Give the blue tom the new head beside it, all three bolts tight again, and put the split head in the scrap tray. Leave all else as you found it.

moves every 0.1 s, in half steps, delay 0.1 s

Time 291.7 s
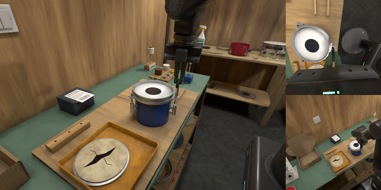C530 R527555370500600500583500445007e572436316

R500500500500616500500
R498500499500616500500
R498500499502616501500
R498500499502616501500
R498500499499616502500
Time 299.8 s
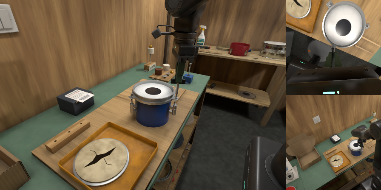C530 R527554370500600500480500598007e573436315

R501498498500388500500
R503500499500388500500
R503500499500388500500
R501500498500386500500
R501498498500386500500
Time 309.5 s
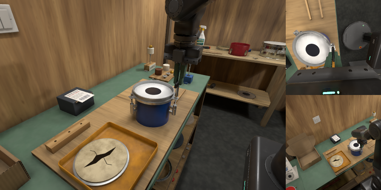C530 R527556370500600500570500428007e571436316

R500500500500616500500
R500500500502616501500
R500500500502616501500
R500500500501616503500
R500500500499616502500
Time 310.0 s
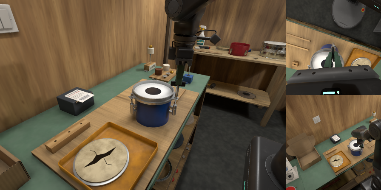C530 R527556370500600500466500406007e571436316

R498500499500616500500
R498500499500616500500
R498500499501616503500
R500500500501616503500
R500500500502616501500
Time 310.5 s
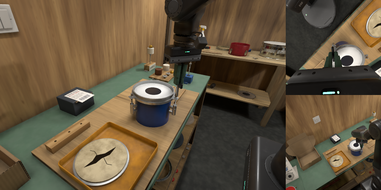C530 R527556370500600500402500479007e571436316

R498500499500616500500
R500500500499616502500
R500498500501616503500
R500498500502616501500
R498498499500614500500
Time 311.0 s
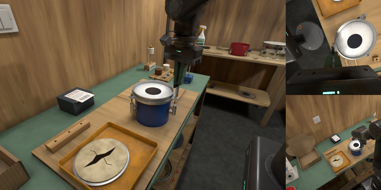C530 R527556370500600500438500578007e571436316

R500500500500614500500
R500500500502616501500
R500498500502608501500
R500492500501566503500
R500486500501516503500
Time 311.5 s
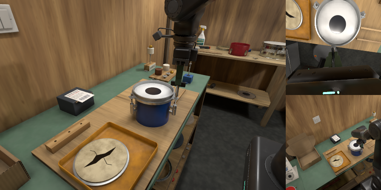C530 R527556370500600500538500593007e572436316

R500488500502466501500
R500494500500426500500
R500498500500406500500
R501498498500400500500
R502498496500398500500
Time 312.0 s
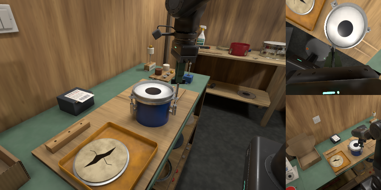C530 R527554370499600500482500598007e573436315

R501500498500398500500
R501500498501398498500
R500498500501398498500
R503498499500398500500
R503500499500396500500
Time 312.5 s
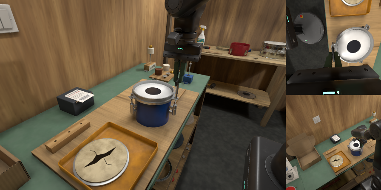C530 R527554370500600500405500530007e573436315

R501500498500396500500
R501500498500398500500
R502498501500398500500
R502498501500398500500
R501500498500398500500
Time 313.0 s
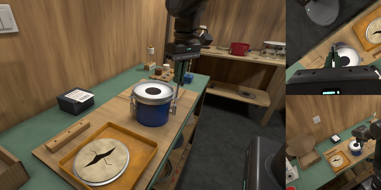C530 R527554370499600500422499437007e573436315

R501500498500400500500
R500500500502418501500
R502504501502440501500
R503508499501468498500
R501510498500490500500
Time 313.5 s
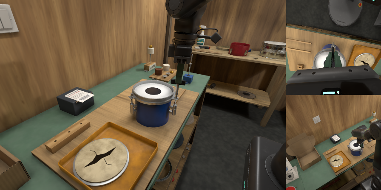C530 R527555370500600500478500402007e572436316

hold
R500502500
hold
hold
R500500500500538500500
R500500500500576500500
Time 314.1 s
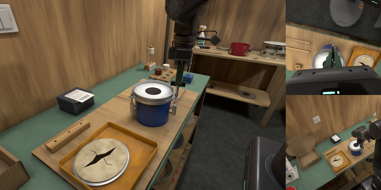C530 R527556370500600500475500403007e571436316

R500500500502594501500
R500498500502602501500
R500498500502606501500
R500498500500606500500
R500498500499606502500
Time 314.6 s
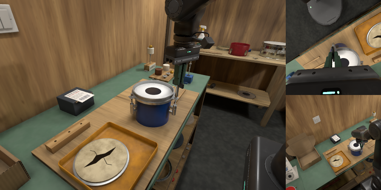C530 R527556370500600500407500464007e571436316

R500498500501604503500
R500498500502588501500
R500498500500570500500
R500498500500552500500
R500498500502538501500
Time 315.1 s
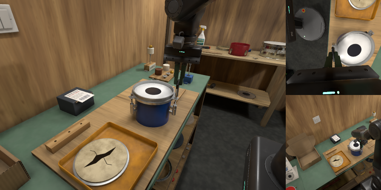C530 R527556370500600500410500544007e571436316

R500498500502528501500
R500498500502520501500
hold
R502500501500506500500
hold
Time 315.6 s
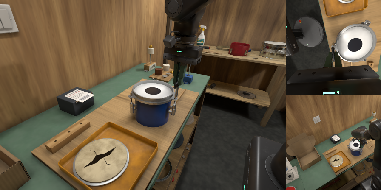C530 R527556370500600500420500559007e571436316

hold
R506498502503496499500
R506498502503488499500
R504500502501484498500
R500496500500482500500
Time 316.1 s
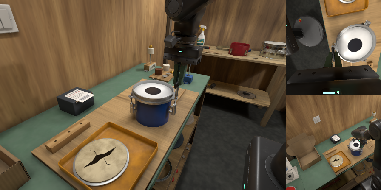C530 R527556370500600500417500555007e571436316

R501482498500488500500
R500470504
R490468533
R480474567
R470488594
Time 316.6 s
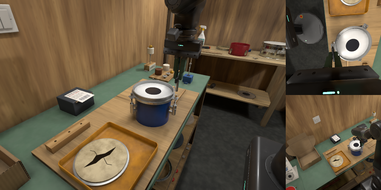C530 R525550375500600500413500549007e571437318

R465498605
R466504609
R466506608502502501500
R466512608
R467522606
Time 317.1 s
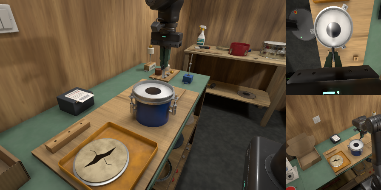C530 R516551405500600500413500550007e557447339

R467536601
R469546598502502501500
R470554594
R469558591
R470560589
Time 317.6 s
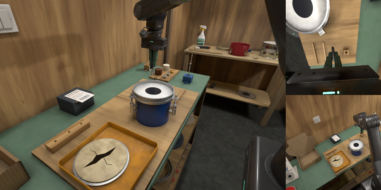C530 R507563433500600500414500551007e544467361

R472558586502502501500
R477552573
R482546556
R489544530
R494540508
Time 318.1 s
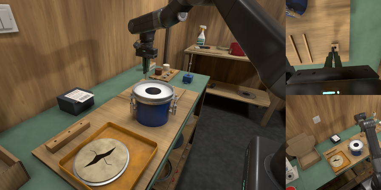C530 R500578453500600500414500552007e538487375

R498522499
hold
hold
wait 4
R500498496
hold
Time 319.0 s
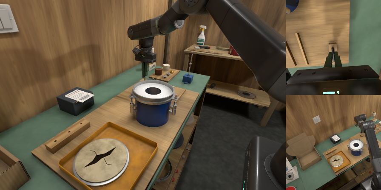C530 R500583454500600500414500552007e537489376

hold
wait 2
R503500497
R505504498
R503506499
R501508498
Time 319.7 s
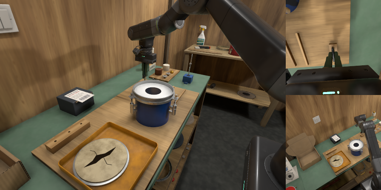C530 R500584454500600500414500552007e537489376

R499508497
R501506498
R501506498
R502506496
R500508496
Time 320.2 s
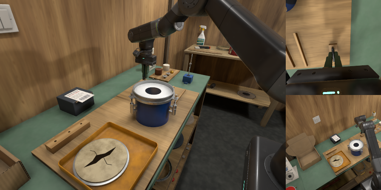C530 R500586454500600500414500552007e537490377

R499508497
R501508498
R501506498
R502506496
R501506498
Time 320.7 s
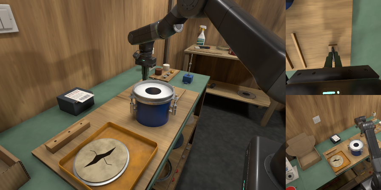C530 R500589454500600500414500552007e536491377

R501502498
hold
hold
R501498498500500500517
hold
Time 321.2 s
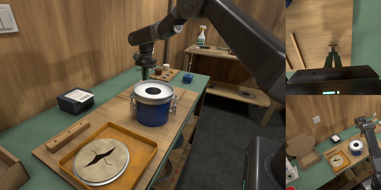C530 R500590454500600500414500552007e536492377

hold
hold
hold
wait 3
R500482496
R500462496500500500516
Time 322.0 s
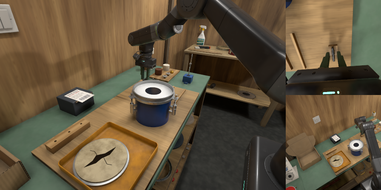C530 R500589454500600500414500552024e536491377

R502436496
R503414497
R513400484
R527400468
R540410452
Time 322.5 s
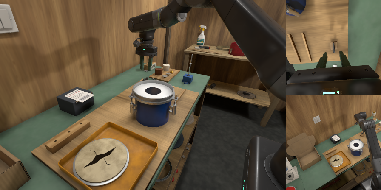C530 R501571452500600500414500552040e540482373

R552422440
R557428433
R556434435
R545446446
R533460460
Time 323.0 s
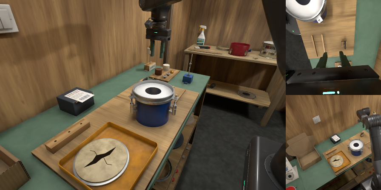C530 R516548436499600500414499552040e554457355

R516478479
R506494492
R501500498
hold
hold
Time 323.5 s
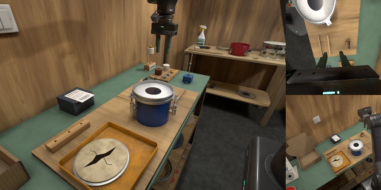C530 R519545432500600500414500552040e556454353

hold
hold
hold
hold
hold
